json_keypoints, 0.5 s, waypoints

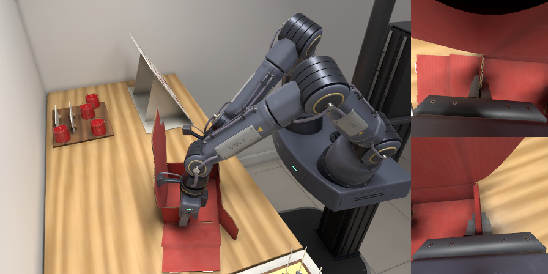R 535 11 23, 54 -12 -83, -22 -98 0, 9. L 577 186 16, 21 -4 -98, -22 -97 0, 2. Base. Camera 669 789 726, -20 -79 -58, -97 24 0
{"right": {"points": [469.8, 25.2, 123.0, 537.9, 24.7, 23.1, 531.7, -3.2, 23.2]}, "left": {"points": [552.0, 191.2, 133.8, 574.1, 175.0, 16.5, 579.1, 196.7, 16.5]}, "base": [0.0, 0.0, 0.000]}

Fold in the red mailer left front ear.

{"right": {"points": [470.3, 20.7, 115.3, 540.1, 17.2, 17.2, 536.1, -2.7, 17.2]}, "left": {"points": [537.1, 187.4, 197.7, 562.6, 163.4, 81.6, 570.1, 197.8, 81.5]}}
